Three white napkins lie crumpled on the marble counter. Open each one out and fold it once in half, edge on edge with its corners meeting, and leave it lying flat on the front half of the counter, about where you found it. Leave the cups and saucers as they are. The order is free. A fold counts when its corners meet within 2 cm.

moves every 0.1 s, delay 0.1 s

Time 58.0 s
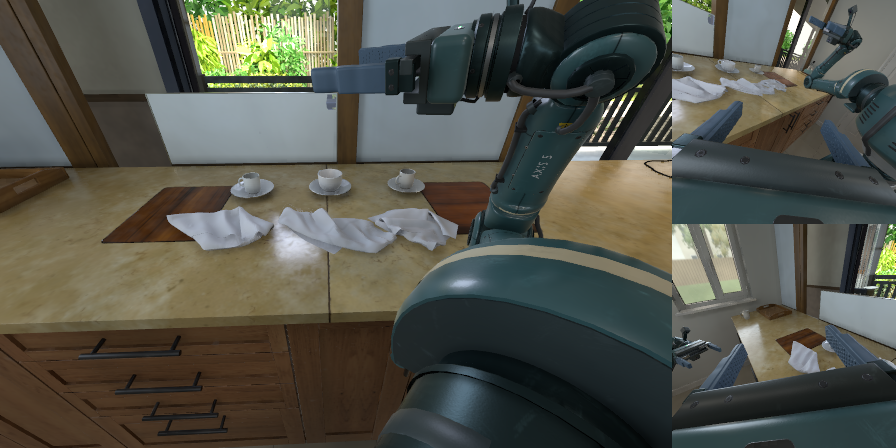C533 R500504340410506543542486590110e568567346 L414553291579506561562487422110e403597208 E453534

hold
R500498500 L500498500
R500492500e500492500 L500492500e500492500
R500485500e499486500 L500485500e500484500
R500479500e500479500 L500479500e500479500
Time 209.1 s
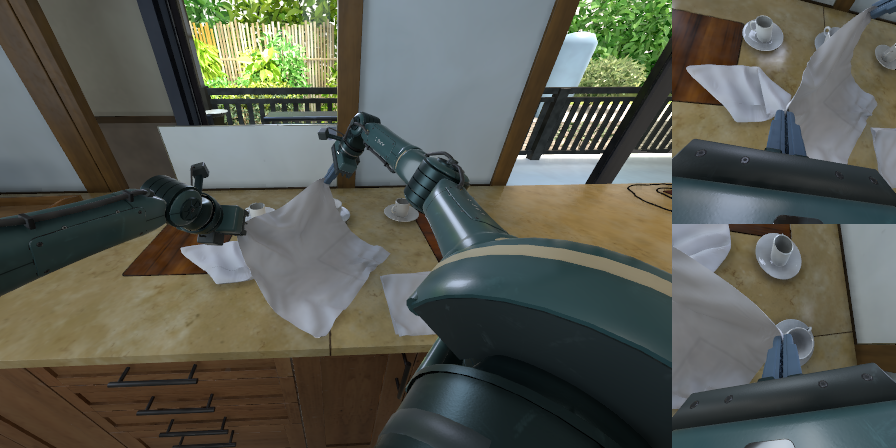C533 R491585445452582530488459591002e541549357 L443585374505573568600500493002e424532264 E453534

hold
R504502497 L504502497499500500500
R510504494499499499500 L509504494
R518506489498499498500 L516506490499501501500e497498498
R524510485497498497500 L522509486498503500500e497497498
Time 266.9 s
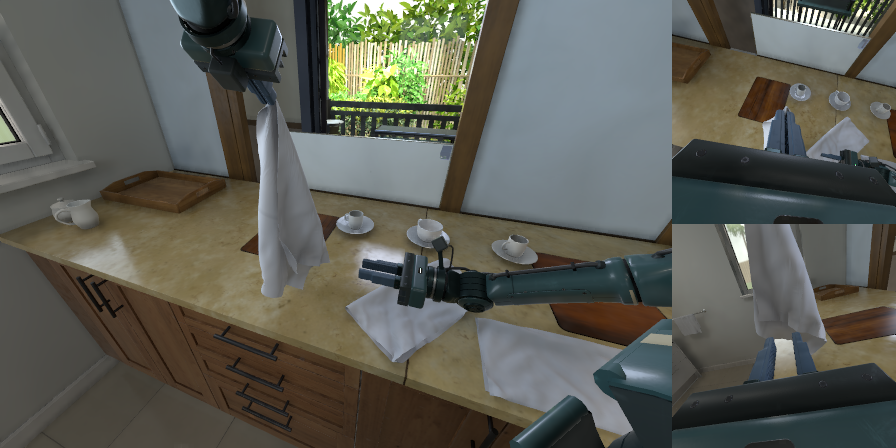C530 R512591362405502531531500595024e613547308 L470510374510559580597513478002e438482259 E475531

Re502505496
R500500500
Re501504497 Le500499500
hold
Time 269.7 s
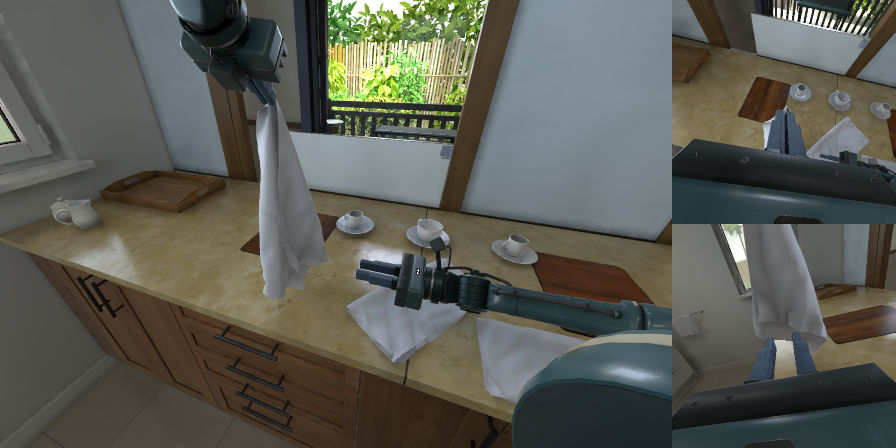C530 R510592361406503534534501594024e616566297 L470510374510559580597513478002e438482259 E475531

R463496486497515495500
R463496486497515494500
R464498487497515494500
R467499490497513495500
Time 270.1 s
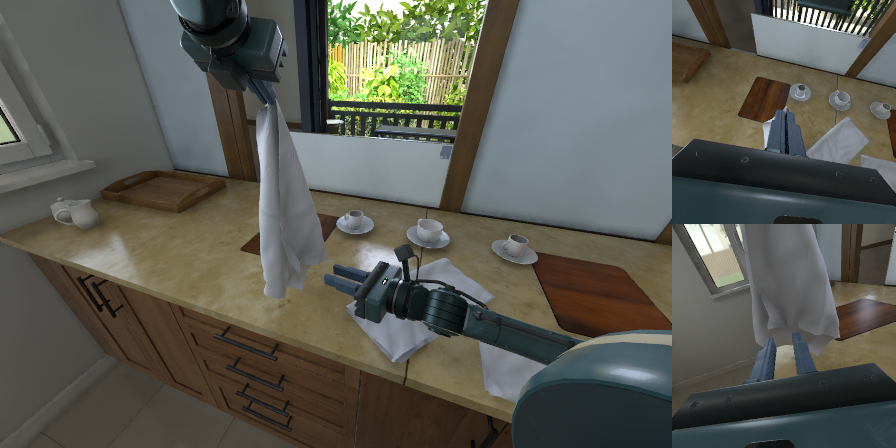C530 R494590355417512554554501584024e609584293 L470510374510559580597513478002e438482259 E475531

R474499496498509496500
R480501502498505497500
R484503506
R487503509500501500500
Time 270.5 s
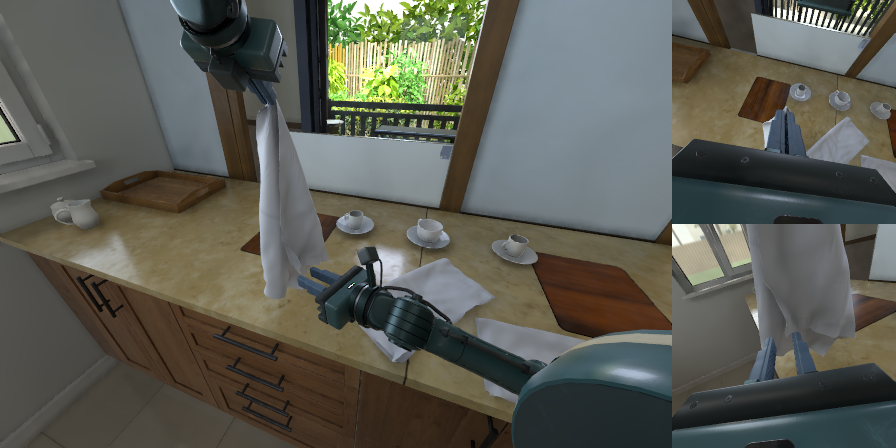C530 R482590354425518563564500577024e591601296 L470510374510559580597513478002e438482259 E475531

R489503510
R490503509
R493502507e491503504
R496501504e494502501
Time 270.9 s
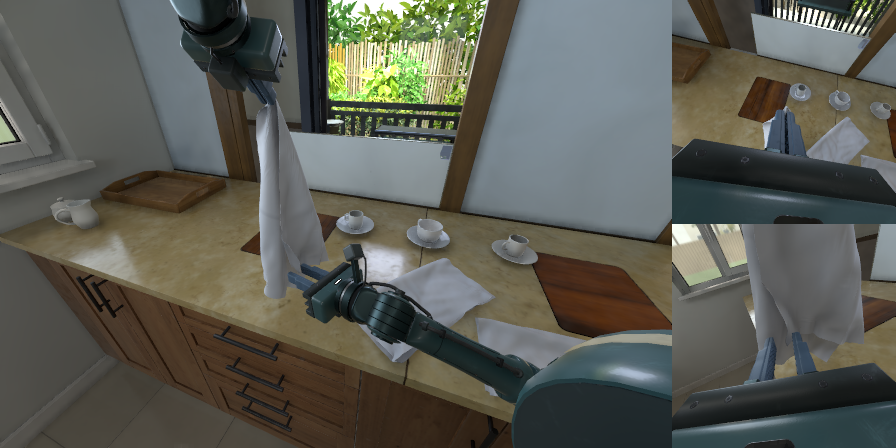C530 R478591358425517564565500576024e586604298 L470510374510559580597513478002e438482259 E475531

Re498501501
hold
R500501500
hold
R500500500500500500488
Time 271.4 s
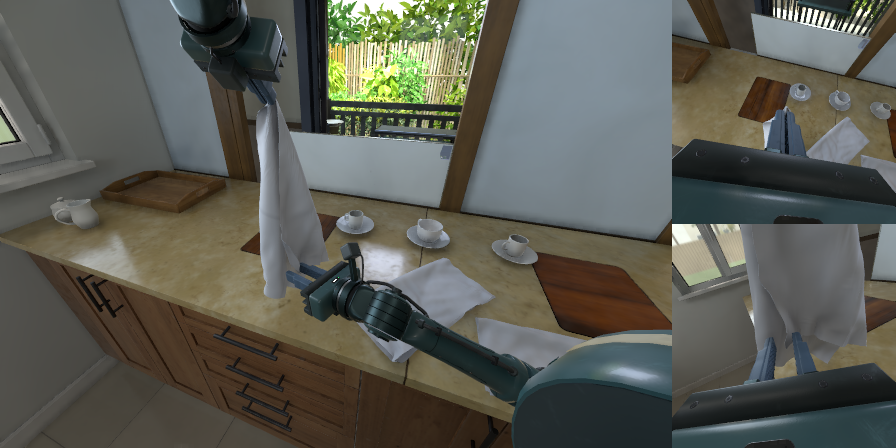C530 R477591359425517564565500576024e586604298 L470510374510559580597513478002e438482259 E475531

hold
R501500501500500500477
R501500502
R501500502
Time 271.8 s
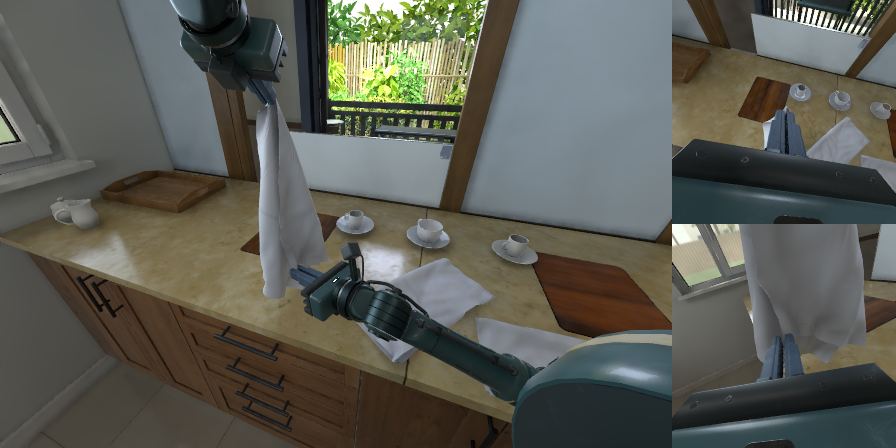C530 R477591359425517564565500576002e586604298 L470510374510559580597513478002e438482259 E475531

hold
R501500500
hold
hold
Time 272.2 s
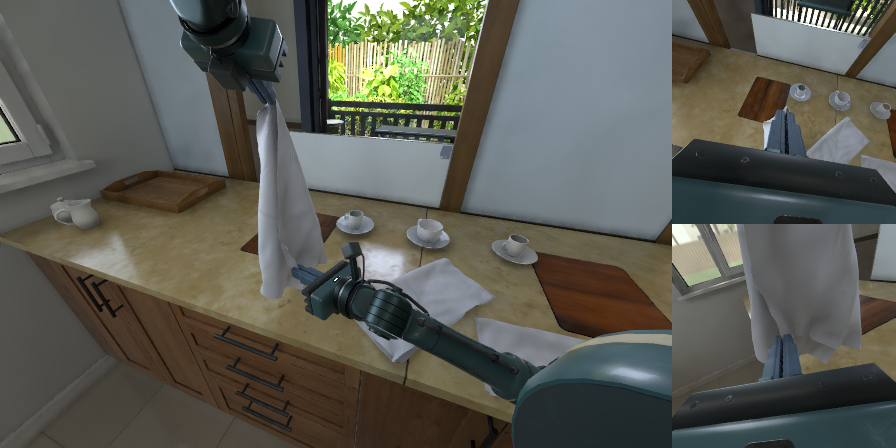C530 R478591359425517564565500576002e586603299 L470510374510559580597513478002e438482259 E475531

hold
hold
hold
hold
hold
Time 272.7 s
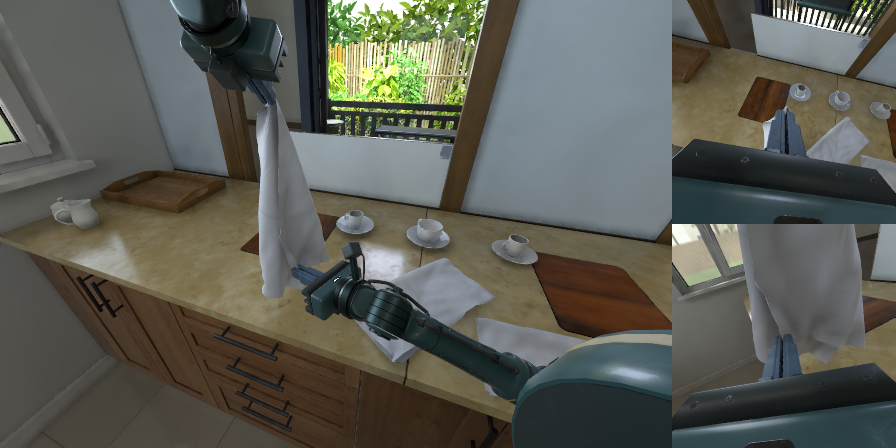C530 R478591359425517564565500576002e586603299 L470510374510559580597513478002e438482259 E475531

hold
hold
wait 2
R501498501500498500500
R503496503500496501500 L499501499
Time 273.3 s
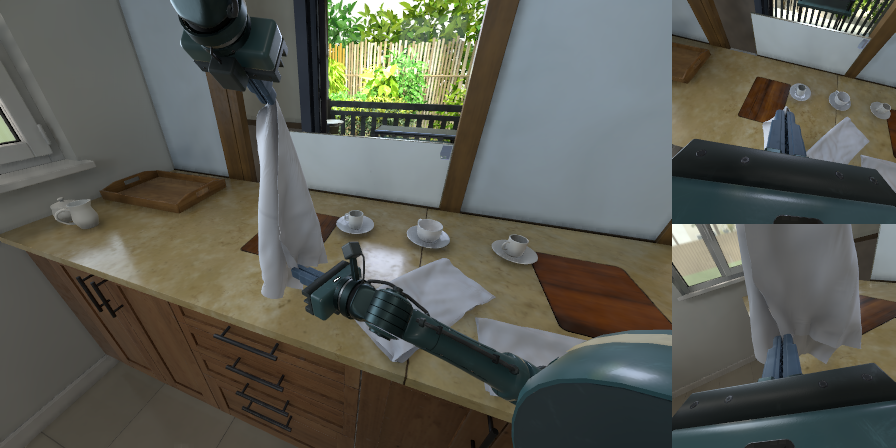C530 R478591359425517564565500576002e586603299 L470510374510559580597513478002e438482259 E475531

R507493506501493502500 L497501499499500499500e493501501
R509489508502490503500 L496501498499499498500e490502502
R512485510502488503500 L495502498499499498500
R514483511502487502500 L494504497
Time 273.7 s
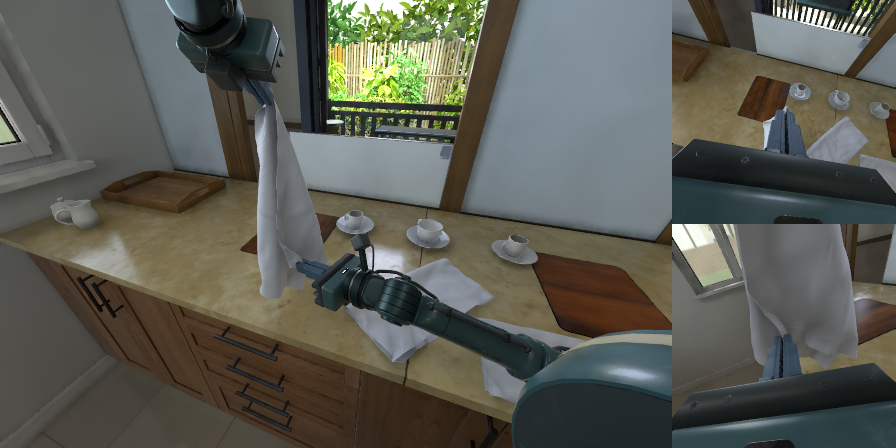C530 R480588362418514556556501583002e594594303 L469510373511559580597511479002e436483259 E475531

R512485510501490501500 L495503497499500499500
R509489508500494500500 L496502498499499499500
R506491506500495499500 L497501498499499499500
R507491506500496499500 L498501498499500499500
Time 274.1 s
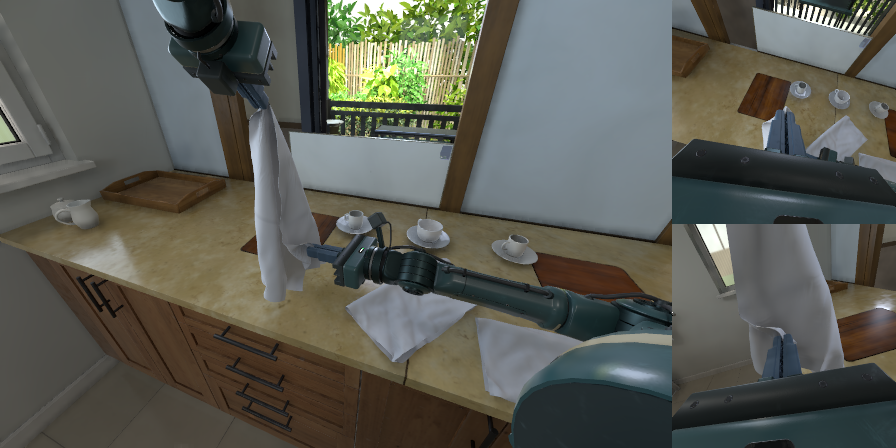C530 R485582366411512543544500590002e603575311 L467512372511560579597509479002e433483258 E475531

R506492505500496499500 L498502498499500499500
R506492506500496499500 L497502498
R506492506500497498500 L497501499499500499500
R507492505499498498500 L497501499
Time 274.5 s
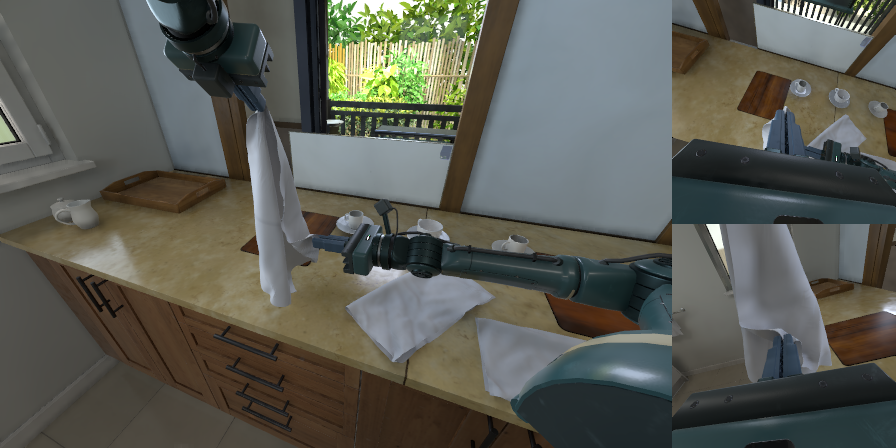C530 R489577369408513538538500593002e605557316 L465513371512561578598508479002e432483258 E475531

R506492504499498498500 L497502498
R506493505499498497500 L497502498
R505493505499498497500 L497501498499499499500
R505493505500498498500 L497501499
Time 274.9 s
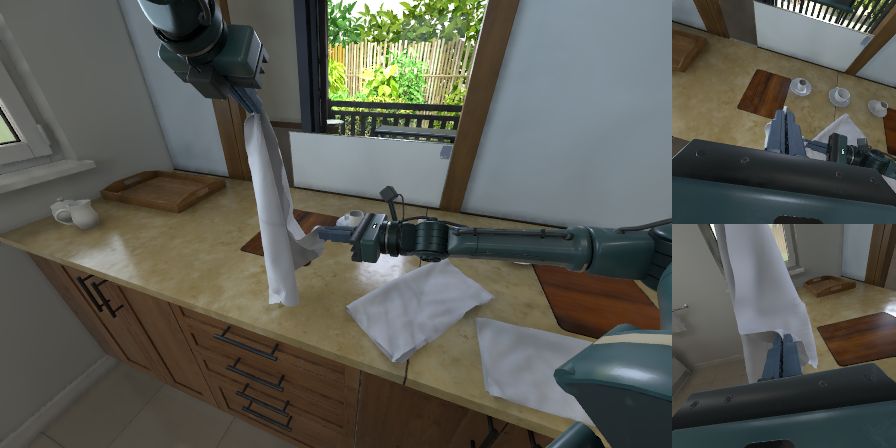C530 R491574371408516535536500593002e606548317 L464513371512561578598507479002e431482257 E475531

R505493504500498498500 L498502499
R506493505499498497500 L498502498
R508489507499498496500 L496502497499500499500
R510485510499497495500 L495503497
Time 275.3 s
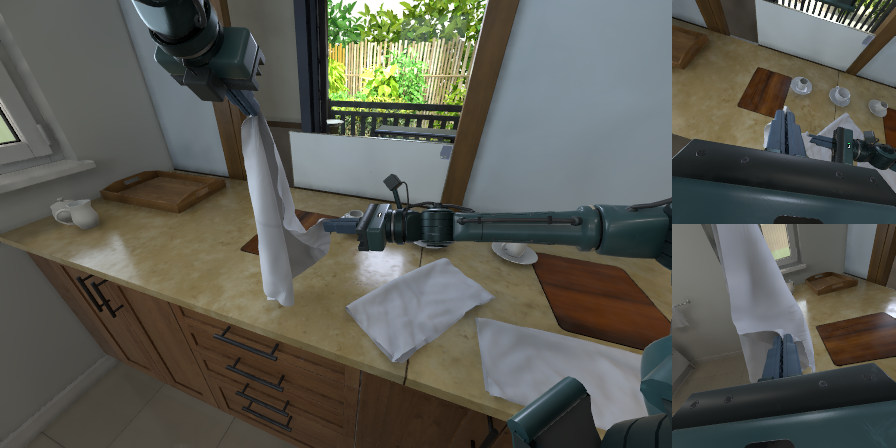C530 R494571374408519533533500594002e605540317 L463514370512562577598506480002e430482257 E475531

R512483512498497494500e498474497 L494504497498500498500
R514482512497498493500e498477496 L494504496
R518477514497498492500e499480495 L493506495498500499500
R523470519496498489500e498480495 L491508494497500499500
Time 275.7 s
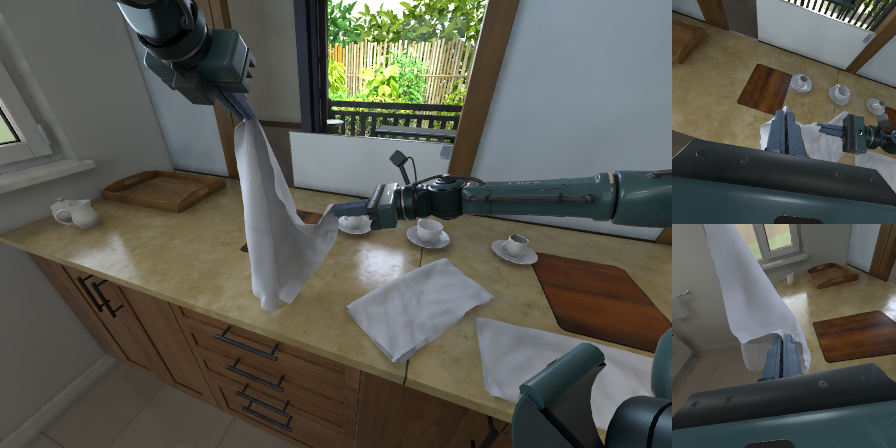C530 R500562379409529528529499596002e604527315 L461516368514564576598503480002e426482256 E475531

R526470521495500487500e496480496 L491511493497500498500
R527471521494502486500e495482497 L492514493497500499500
R527472518494504486500e494484499 L493515494497501500500
R528474517494507485500e493484499 L494517495497502500500
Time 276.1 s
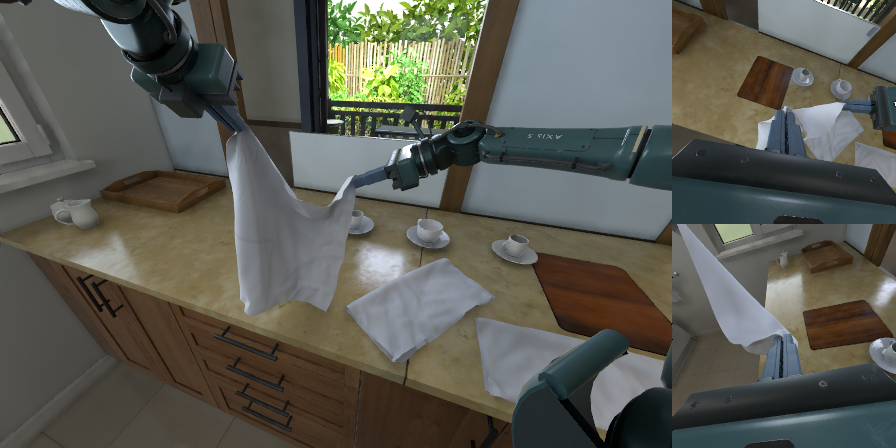C530 R511549388416548526530501595002e602519314 L457521365515567573598500480002e422483254 E475531

R528476516495508485500e491484500 L495519495497502500500
R527477515495509486500e490485502 L495519494497502501500
R523479513495508488500e489488503 L497516495497501501500
R519484510496506490500e489491505 L498513496497501500500
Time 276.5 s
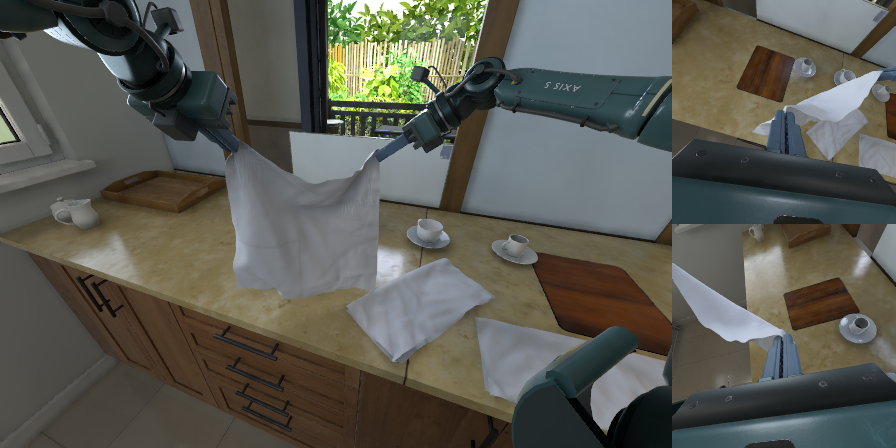C530 R523538395432567531542501591002e598513315 L455529363517570569597500476002e419485254 E475531

R514489507497504493500e492494504 L498510497498501500500
R509492505498503495500e494496503 L498506498
R505496503 L499503499
R502498501500501499500 L500501500
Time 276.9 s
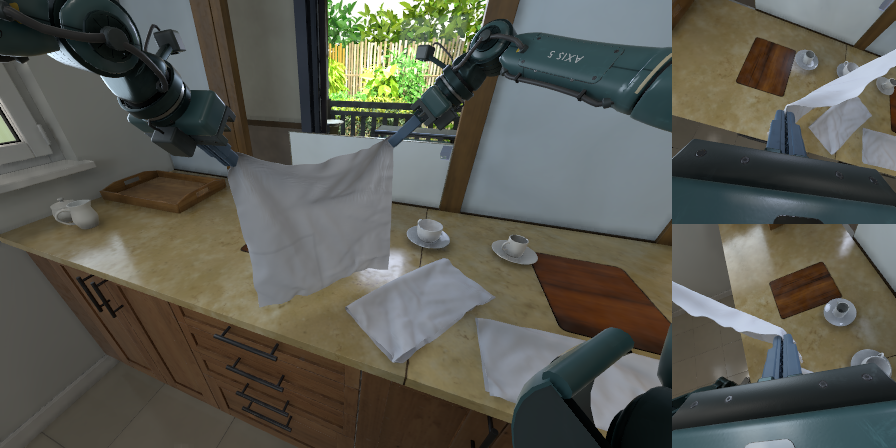C530 R529533398441574531547500588002e595511316 L454533362517572568597500476002e418485255 E475531

hold
hold
hold
hold
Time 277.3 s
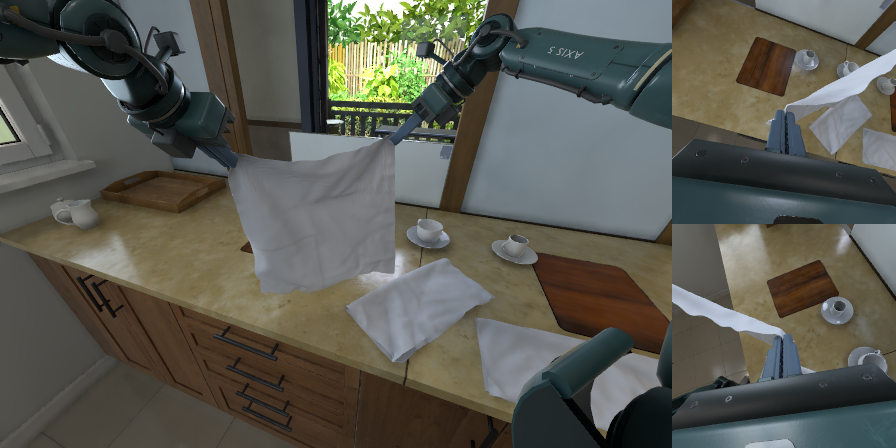C530 R529533398441574532547500588002e595511316 L454533362517572568597500476002e418485255 E475531

hold
hold
hold
hold
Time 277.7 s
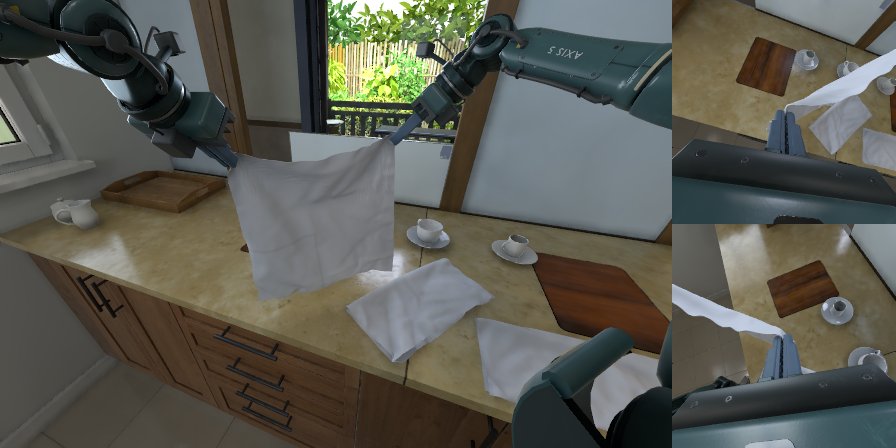C530 R529533398441574532547500588002e595511316 L454533362517572568597500476002e418485255 E475531

hold
hold
hold
hold
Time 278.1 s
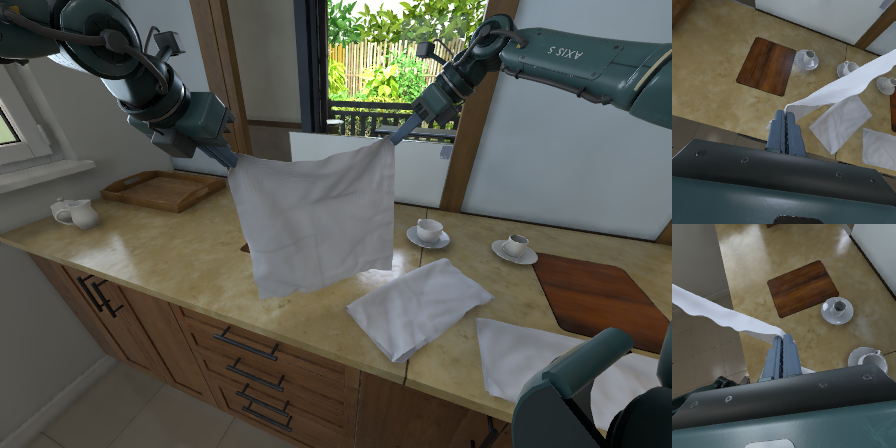C530 R529533398441574532547500588002e595511316 L454533362517572568597500476002e418485255 E475531

hold
hold
hold
hold
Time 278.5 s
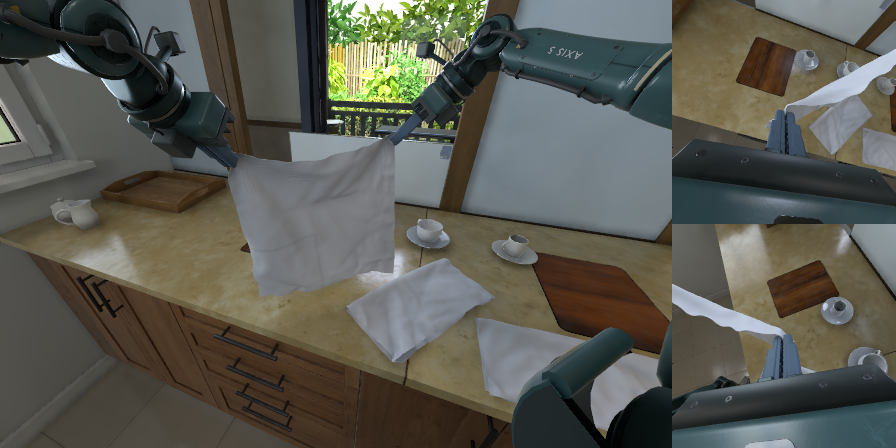C530 R529533398441574532547500588002e595511316 L454533362517572568597500476002e418485255 E475531

hold
hold
hold
R500506501 L500506500499500500500
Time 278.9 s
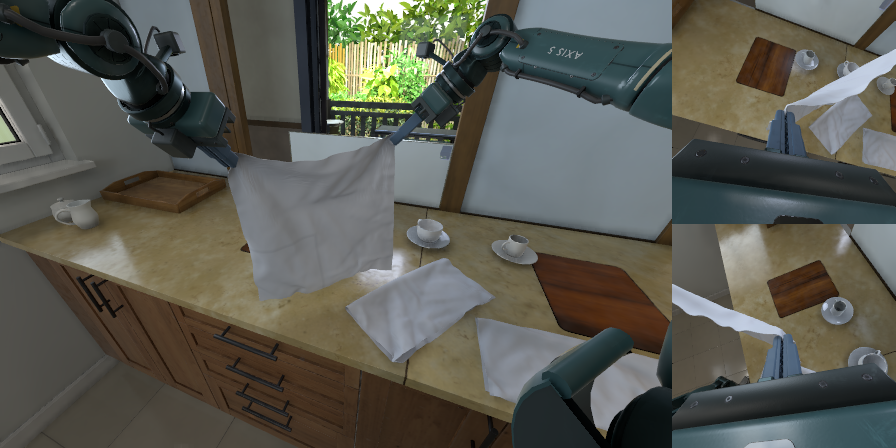C530 R529533398441574532547500588002e595511316 L454533362517572568597500476002e418485255 E475531

R500513502499501499500e502508503 L499513500
R500523504499502499500e504515505 L497522503499500500500
R498529507500503499500e504518507 L495529506
R495532514500504500500e499518511 L492533513500499500500
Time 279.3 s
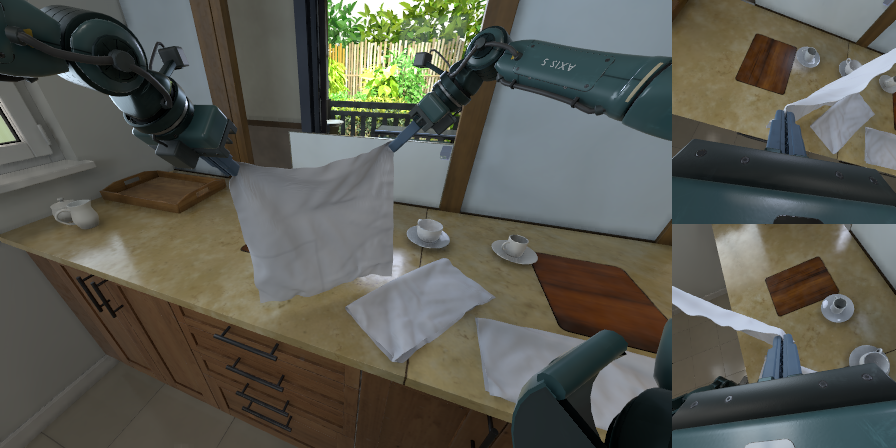C530 R529539399442575532549500587002e596514317 L453538362517572567597500476002e418486256 E475531

R491532522500506500500e493517514 L489532521501497500500
R487529530501508501500e485513517 L485529530503496499500
R483524536502509503500 L483524536506496499500e498526524
R481521539503510504500 L482521539507495499500e493533525
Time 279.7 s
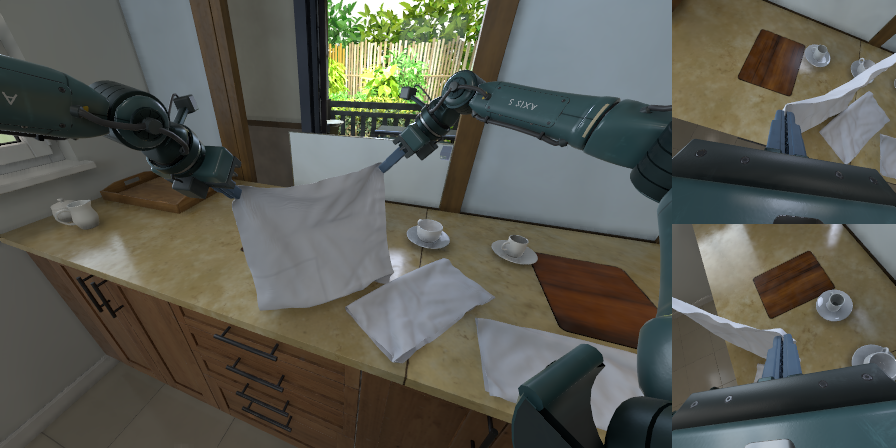C530 R524554410445575538557500582002e590521325 L447554373515570569598500479002e417496267 E475531

R481520539504511504500 L482519539508494499500e493536524
R482521538504511503500 L482520539510494498500e496536522
R483522537505512503500 L482521538512494498500e500535520
R483522536505512504500 L482523536514494499500e505533519
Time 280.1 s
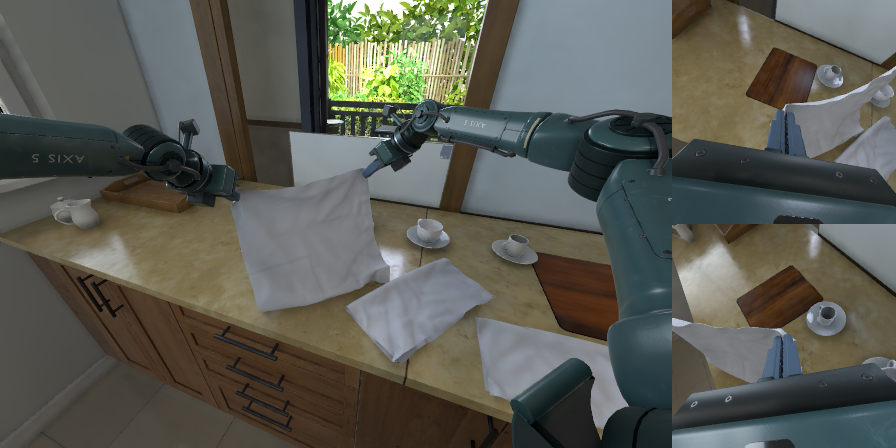C530 R516563426448570550569500572002e577525333 L439563390510561579599500487002e415512277 E475531

R484523534506512504500 L483523534515493499500e509533519
R486521531506512504500 L486520532514494499500e509536517
R487519528505511504500 L489518529513495499500e505544514
R488518527504510503500 L488516528512495499500e505552512
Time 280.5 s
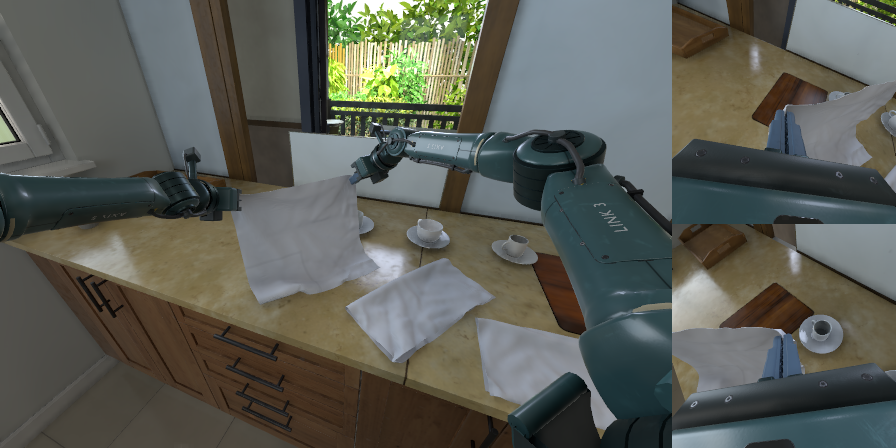C530 R510572439454563562580499560002e567530337 L433572402504546589600501495002e418524283 E475531

R488517526504509503500 L486515527512495499500
R490514521504508503500 L487514522510495499500
R493510515503506502500 L491511515507496500500
R497504508 L495505508504498500500
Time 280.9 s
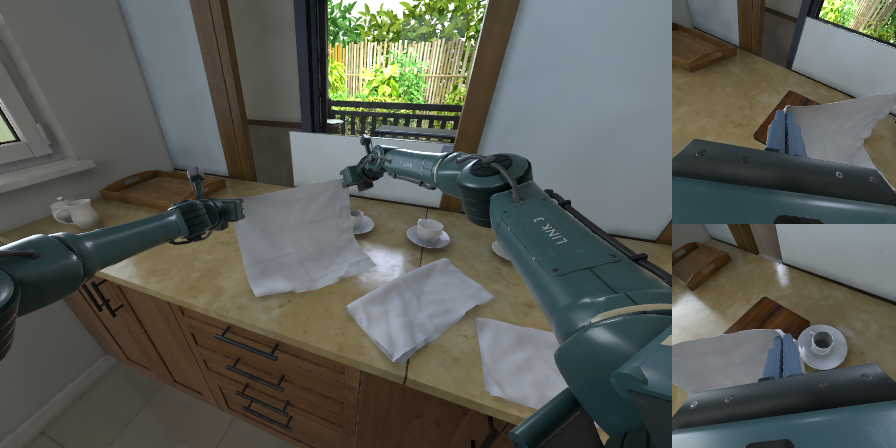C530 R505579449460558571587501549002e553538340 L428579413499531595600500501002e422545287 E475531

R499501503501501500500
hold
hold
hold
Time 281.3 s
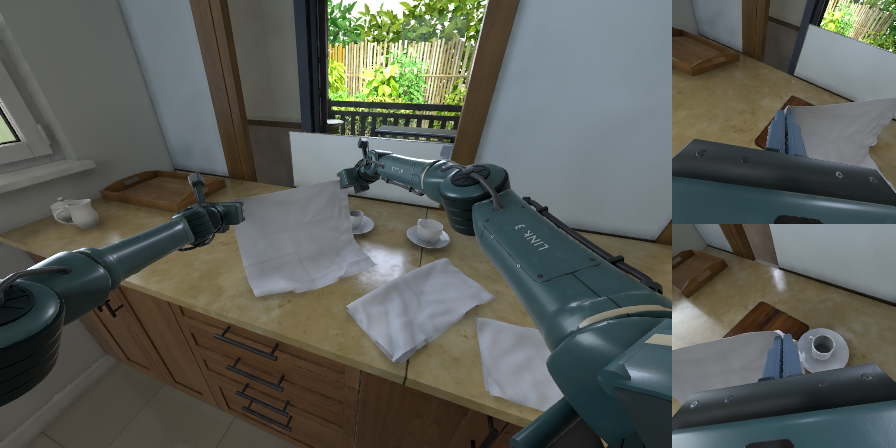C530 R504581452461556573588500547002e549541341 L427581415497527596600500503002e426550289 E475531

hold
hold
hold
hold
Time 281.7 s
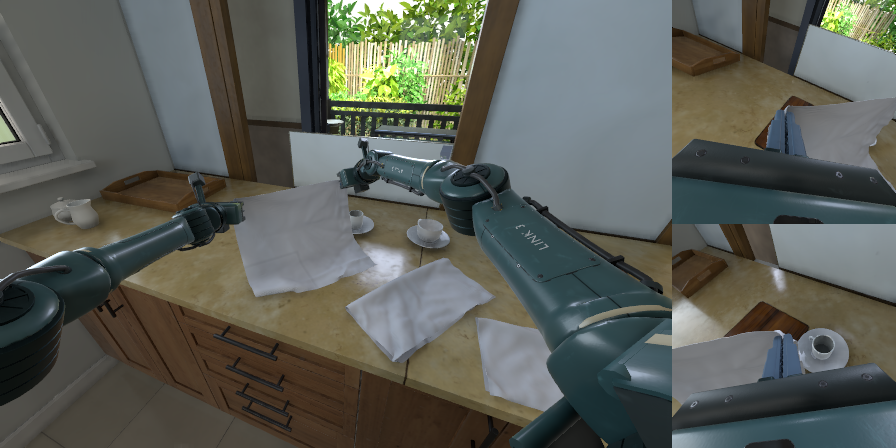C530 R504581452461556573588500547002e549541341 L427580415497527596600500503002e426550288 E475531

hold
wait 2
R501497497499499499500 L501497498499500500500
R503493494499498499500 L503492494497501500500
R506487489498496499500 L506486489495502500500
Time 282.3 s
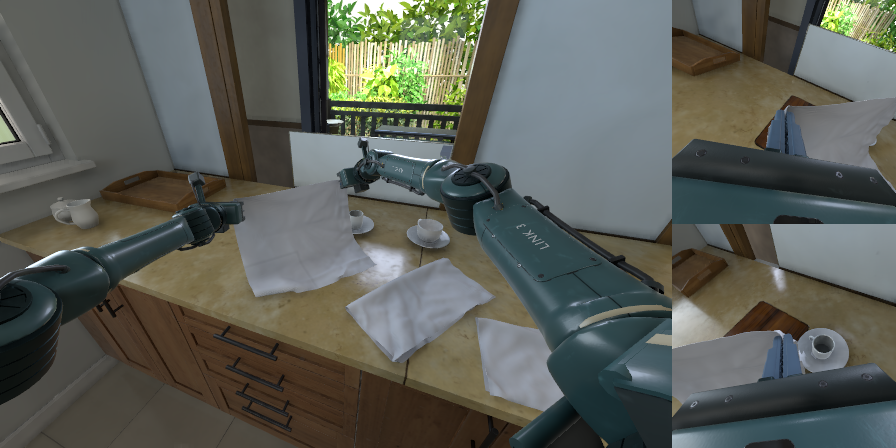C530 R504580451461557572588500548002e551539341 L428579414497529596600500503002e424547288 E475531

R508481484497494498500 L507482484493503500500
R510475479497492497500 L510476479491504501500e479461489
R512471475496491497500 L512471474490505501500e478461486
R513468473495490497500 L514468471489506500500e481462485
